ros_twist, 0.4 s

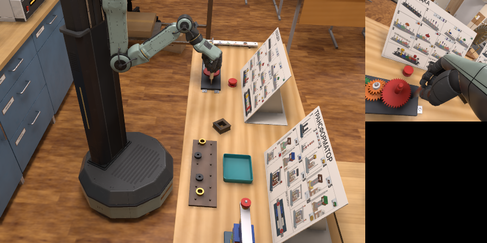R 430 206 115, 1 10 -99, 100 9 2, 3, tips 19 44 148, 31 72 150, 8 60 148, -14 52 67. Base. Camera 983 -1142 1053, -35 66 -66, 88 48 2

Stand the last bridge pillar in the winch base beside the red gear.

twist: {linear: {x: -0.001, y: 0.000, z: -0.089}, angular: {x: 0.00, y: 0.00, z: 0.00}}
gripper: {position: 0.000}
thumb: {thumb_x: 0.001, thumb_y: -0.004, thumb_z: 0.001}
index: {index_x: 0.001, index_y: 0.003, index_z: 0.002}
middle: {middle_x: 0.000, middle_y: 0.000, middle_z: 0.000}
ring: {ring_x: 0.000, ring_y: 0.000, ring_z: 0.000}
cmd_vel: {linear: {x: 0.000, y: 0.000}, angular: {z: 0.000}}
